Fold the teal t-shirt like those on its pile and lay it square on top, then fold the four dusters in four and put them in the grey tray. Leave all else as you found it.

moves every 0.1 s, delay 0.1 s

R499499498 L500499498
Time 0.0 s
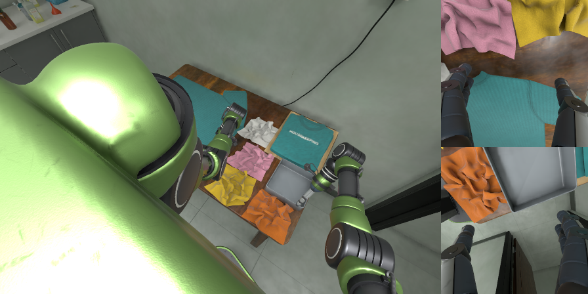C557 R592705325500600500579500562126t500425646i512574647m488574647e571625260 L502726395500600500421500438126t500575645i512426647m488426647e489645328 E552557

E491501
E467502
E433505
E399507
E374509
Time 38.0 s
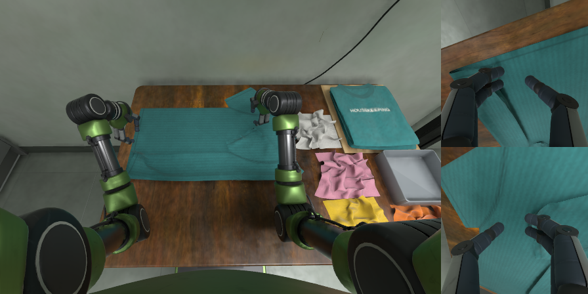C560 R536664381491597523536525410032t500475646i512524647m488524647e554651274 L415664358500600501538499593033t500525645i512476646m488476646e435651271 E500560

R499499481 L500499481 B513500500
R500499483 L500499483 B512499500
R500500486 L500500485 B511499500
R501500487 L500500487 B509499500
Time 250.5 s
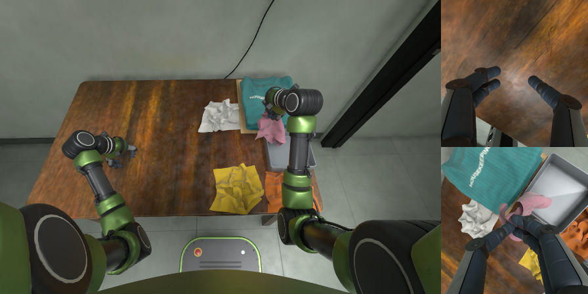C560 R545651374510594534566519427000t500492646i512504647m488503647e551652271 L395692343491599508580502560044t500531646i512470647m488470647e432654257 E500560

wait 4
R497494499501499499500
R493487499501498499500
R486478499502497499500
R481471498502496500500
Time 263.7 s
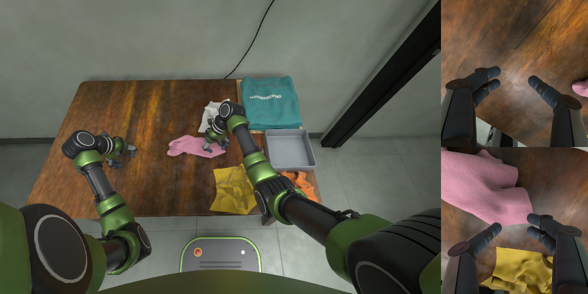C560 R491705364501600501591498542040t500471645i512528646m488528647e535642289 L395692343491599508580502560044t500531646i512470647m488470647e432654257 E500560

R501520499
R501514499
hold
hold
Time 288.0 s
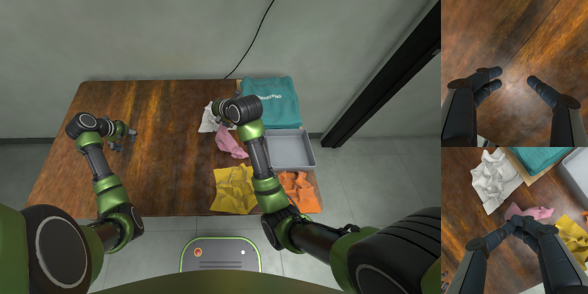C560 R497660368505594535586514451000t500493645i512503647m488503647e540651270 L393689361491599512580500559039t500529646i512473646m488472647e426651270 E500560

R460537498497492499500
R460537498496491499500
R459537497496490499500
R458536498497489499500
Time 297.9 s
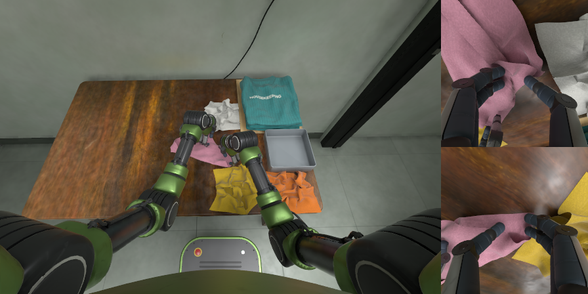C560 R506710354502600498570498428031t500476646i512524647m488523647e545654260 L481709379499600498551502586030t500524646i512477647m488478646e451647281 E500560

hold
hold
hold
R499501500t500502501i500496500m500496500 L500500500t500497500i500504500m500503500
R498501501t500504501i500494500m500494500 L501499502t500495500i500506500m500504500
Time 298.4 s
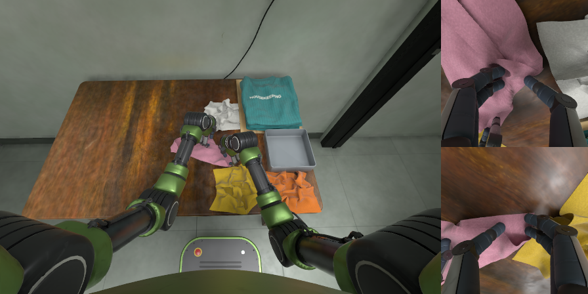C560 R505710354501600499570498428030t500477645i512523647m488523647e545654261 L481710379499600498551502586029t500524645i512477647m488478646e451647282 E500560

R497501502t500505500 L502499503m500504500
R497502502t500505500i500494500m500494500 L502499504t500495500i500506500m500504500
R497502502t500506500i500494500m500494500 L503500504t500495500i500506500m500504500
R497501502i500494500m500494500 L503499504t500495500i500506499m500504500
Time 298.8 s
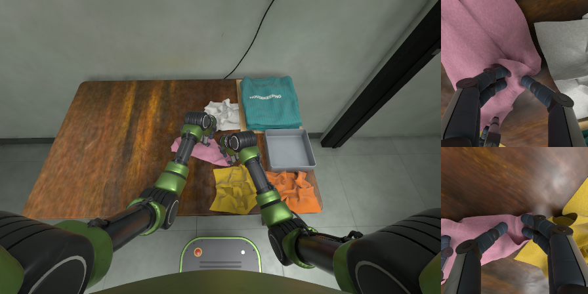C560 R505710355501600499570498428018t500482645i512517647m488517647e545654262 L482710380499600498551502586018t500518645i512483647m488482646e451646283 E500560

R497501502t500505500i500494500m500494500 L503500503t500495500i500506499m500504500
R497501502t500505500i500494500m500494500 L502500503t500495500i500506500m500504500
R497501502t500505500i500494500m500494500 L502500503t500495500m500504500
R497501502t500505500i500494500m500494500 L502499503t500495500i500505500m500504500
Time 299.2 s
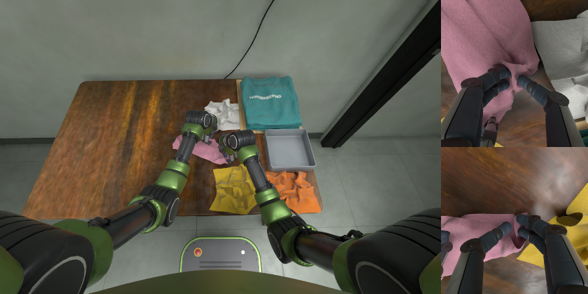C560 R504710356501600499570498428005t500488645i512510647m488510647e544653263 L482710381499600498551502586007t500512645i512489647m488487646e452646284 E500560

Rt500505500i500494499m500494499 Lt500495500i500506500m500504500
Rt500505500i500494499m500494499 Lt500495500i500506500m500505500
Rt500505500i500494500m500493500 Lt500494500i500506499m500505500
Rt500501499i500494499m500493499 Lt500493499i500508499m500505500
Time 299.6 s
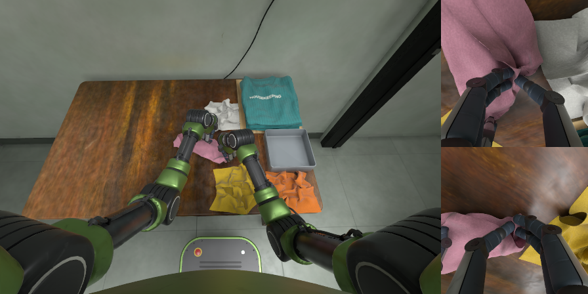C560 R503710357501600499570498428000t500492646i512506647m488507648e544653264 L483710382499600498551502586001t500509646i512492648m488490647e452645285 E500560

Rt500506498i500495498m500494498 Lt500498499i500503499m500506500
Rt500511495i500492496m500491496 Li500503498m500507499
Rt500515494i500490495m500489495 Lm500508499
Lt500493498i500506498m500504498
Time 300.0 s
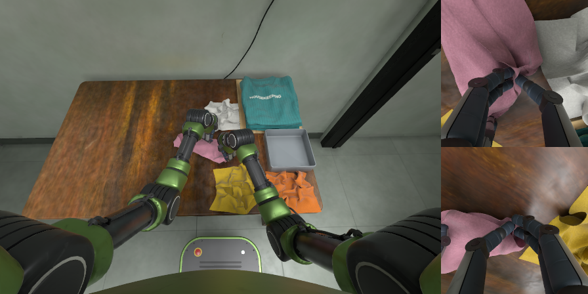C560 R503710357501600499570498428000t500492646i512504647m488505648e544653264 L483710382499600498551502586000t500509647i512493648m488492648e452645285 E500560

Rt500514494 Lt500489496i500509497m500506497
Lt500485493i500512495m500509495
Lt500485493i500513494m500510495
L500501499
hold
R500501498 L500499499
R500497499 L499496498
R501492499501499499500 L498490498501501501500
R501485500 L496484497501502502500
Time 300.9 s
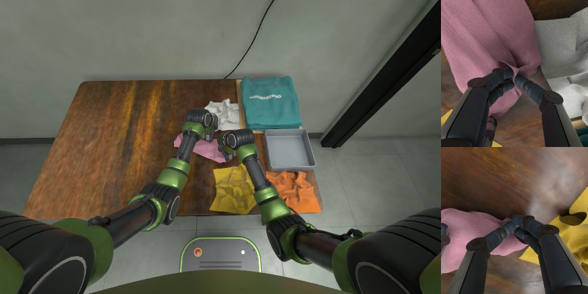C560 R503710357501600499570498428000t500493646i512504647m488505648e544653264 L483710382499600498551502586000t500509647i512493648m488493647e452646285 E500560

R501480500502498498500 L495478496502503502500
R502477501502497498500 L494477494501503502500
R503477502502496498500 L492477493501504502500
R505477504502495498500 L491478493501505502500
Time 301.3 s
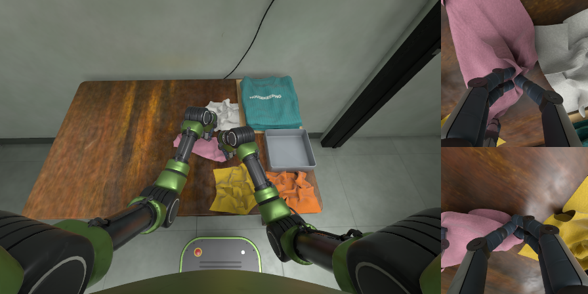C560 R503705357503600500571498430000t500493646i512504647m488505648e544653263 L482704381497600500553502585000t500508647i512493648m488494647e451646283 E500560

R506477505502494498500 L490478492502506503500
R508478505502493498500 L489478492502507503500
R509479505502493498500 L489480491502507503500
R509483505502493498500 L490483492501506502500
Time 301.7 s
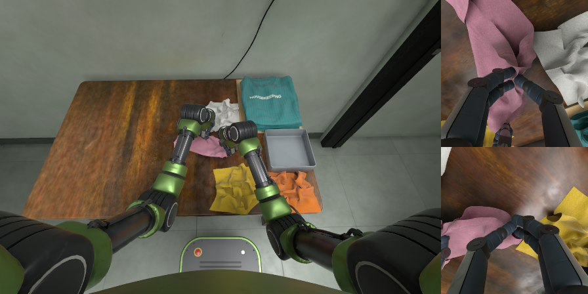C560 R505698359505600503575498434000t500493646i512504647m488505648e544653264 L479697379494600502558502582000t500508647i512493648m488494647e450648280 E500560

R508487504502495499500 L492487493501505501500
hold
hold
R501498499500499500500
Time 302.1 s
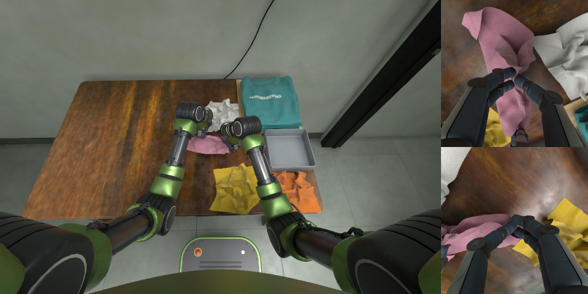C560 R508693361506600505579498439000t500493646i512504647m488505648e544653266 L476693377493600503563502578000t500508647i512493648m488494647e449649278 E500560

hold
R500499499
hold
L500497499500501501500t500488495i500511496m500508497
L500493498501501501500t500489495i500510496m500507497
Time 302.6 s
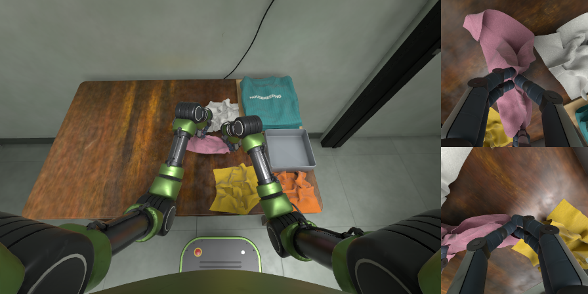C560 R508693360506600505579498439000t500493646i512504647m488505648e544653266 L476693377493600503563502578000t500508647i512493648m488494647e449649278 E500560

L500487498502502501500t500490496i500509497m500506498
L501482497503503500500t500491497
L501477496503503500500i500508497m500505498
L501473495504504500500t500492497
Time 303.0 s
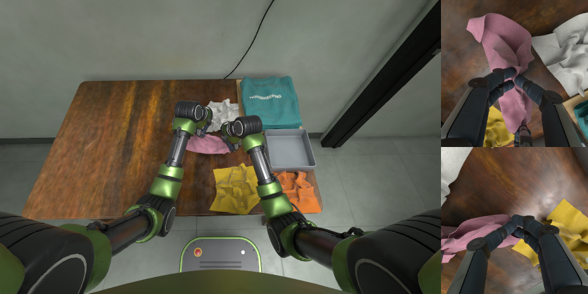C560 R508693360506600505579498439000t500493646i512504647m488505648e544653266 L476688377492600506565501576000t500508647i512493648m488493647e449649277 E500560

L501471495504504501500
L501470495504504501500
L501470495504504501500i500507497m500505498
L501470495504504501500t500493497
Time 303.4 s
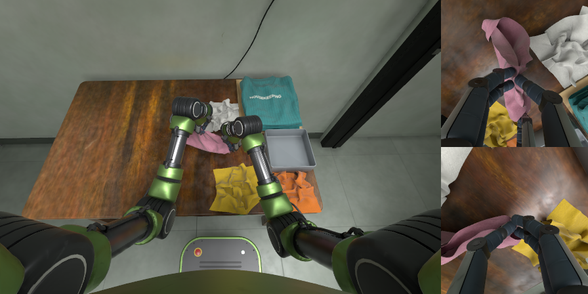C560 R508693361506600505579498439000t500493646i512504647m488505648e544653266 L476679375492599511568498573000t500508647i512493648m488493647e449649276 E500560

L501469495504505500500
L501469494504505500500
L501470495504505500500
L500471495504504501500
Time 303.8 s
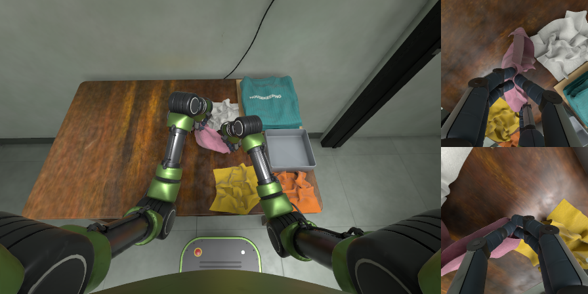C560 R508693361506600505579498439000t500494646i512504647m488505648e544653266 L476671374492599515572495570000t500508647i512493648m488493647e449650276 E500560

L500474496503504501500
L500478496503503500500
L501484497502502500500
L500490498
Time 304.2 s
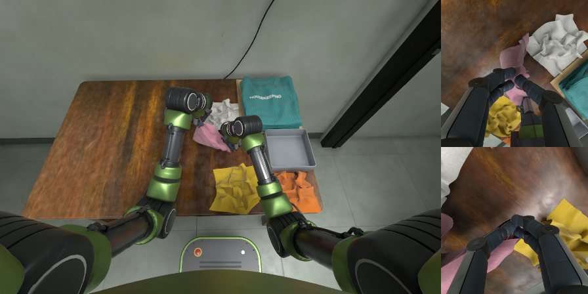C560 R508693361506600505579498439000t500494646i512504647m488504648e544653266 L476663373492598519574493566000t500508647i512494648m488493647e449649276 E500560

hold
hold
hold
hold
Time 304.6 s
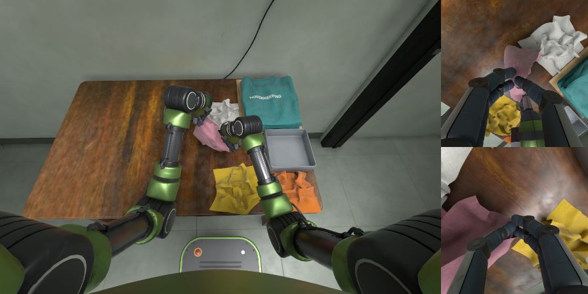C560 R508693361506600505579498439000t500494646i512504647m488504648e544653266 L476661373492598520575493566000t500508647i512494648m488493647e449649277 E500560

hold
hold
hold
hold
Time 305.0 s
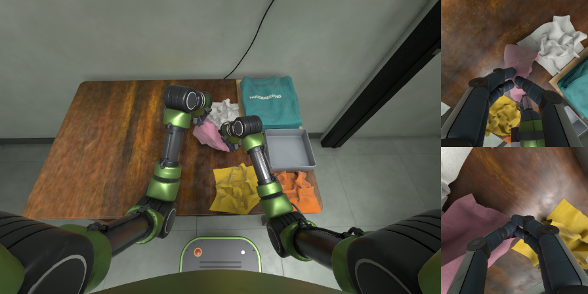C560 R508693361506600505579498439000t500494646i512504647m488504648e544653266 L476661373492598520575493566000t500508647i512494648m488493647e449649277 E500560

hold
L500499499500501500500
L498498498501502500500
L496497498501503500500
L494496498501504501500
L492495498501504501500
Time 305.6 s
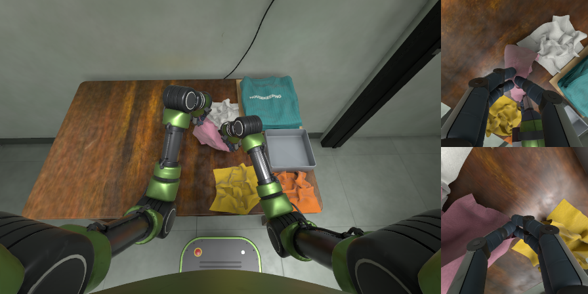C560 R508693360506600505579498439000t500494646i512504647m488504648e544653266 L476661373493598520576492565000t500508647i512494648m488493647e449649276 E500560

L491495498501505501500
L491495497501505501500
L491495497501505501500
L493496497501504501500
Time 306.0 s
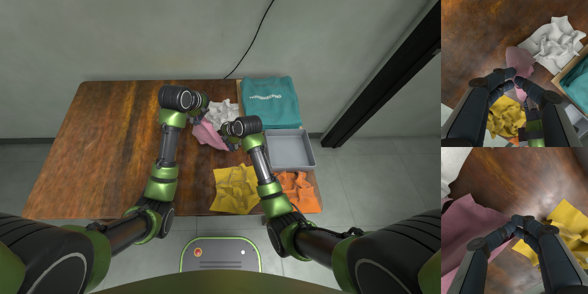C560 R508693361506600505579498439000t500494646i512504647m488504648e544653266 L473660373493597522579492560000t500508647i512494648m488493647e448650276 E500560

L495497498
Rm500490495
hold
hold
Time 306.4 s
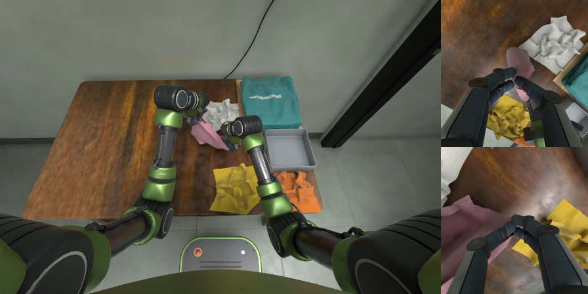C560 R508693361506600505579498439000t500494646i512504647m488504648e544653266 L472659372493597523581492558000t500508647i512494648m488493647e447650276 E500560

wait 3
R501496499501500500500 L498497498501501500500t500492496i500507497
R501492499502499499500 L497496497501502500500t500489495i500510496m500508497
R501487498503498499500 L494493496t500486493i500512495m500510495
R501483498503497499500 L492492495501503501500
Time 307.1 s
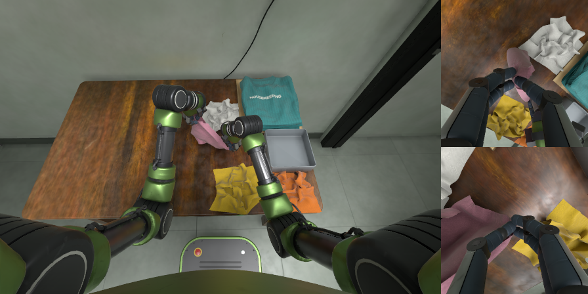C560 R508692361506600506580499440000t500494646i512504647m488504648e544653265 L471658372493597523582492557000t500508646i512494648m488494647e447650276 E500560

R502479498504496499500 L490490494502503501500
R502475498504495499500 L489489493502504501500
R502472499505495499500 L488488492502504501500
R502469498505495500500 L488488492502505501500
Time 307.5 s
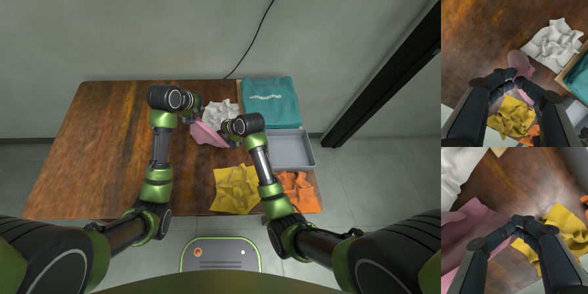C560 R508685360507599511582500443000t500494646i512504647m488504648e544653265 L468656370493597525584492554000t500507646i512495648m488494647e446650275 E500560

R502468499505495500500 L488488492502505500500
R502468498505494500500 L488489492502505500500
R501468499506494499500 L488489492502505500500
R500467499506494499500 L488490491502505501500
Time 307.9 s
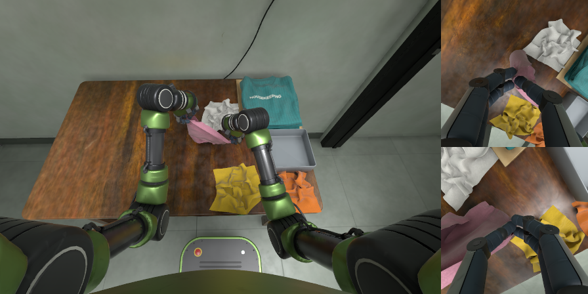C560 R509674360506598518586504449000t500494646i512504647m488504648e545653265 L464652368494596528587491549000t500507646i512495648m488494647e444650274 E500560

R500467499506494499500 L489490491502505501500
R499466499505494500500 L489490490502504501500
R499466499505494500500 L490490491502504501500
R499466499505495500500 L491490491502505500500
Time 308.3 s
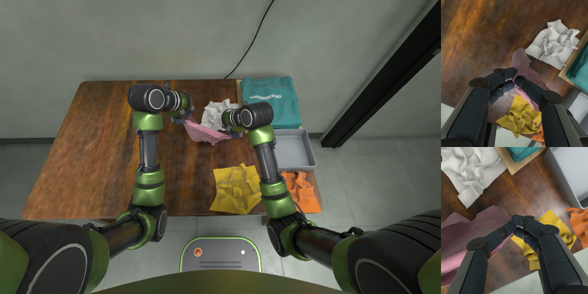C560 R509665360506597523589506454000t500494646i512504647m488504648e544653266 L461649366495595530589491545000t500507646i512495648m488494647e443651273 E500560

R499467499505495500500 L491490491502505500500
R498467499506494500500 L492490491503505500500
R497467499506494500500 L492490491503505501500
R497468499505494500500 L493490491502504501500
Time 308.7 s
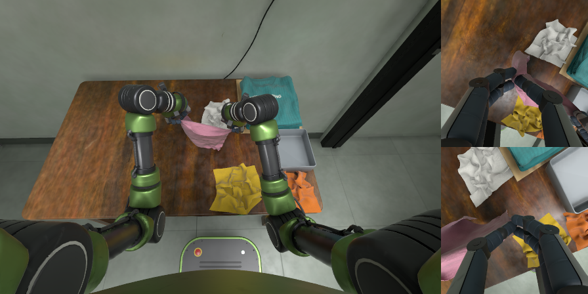C560 R508655361504596529591509460000t500494646i512504647m488505648e543652269 L458646363496594533591490540000t500507646i512495648m488494647e442651272 E500560

R497471499505495500500 L494491492502504501500
R497475499504496500500 L495492493501504500500
R497479499503497500500 L496494494501503500500
R498484499502497500500 L497495495501502500500
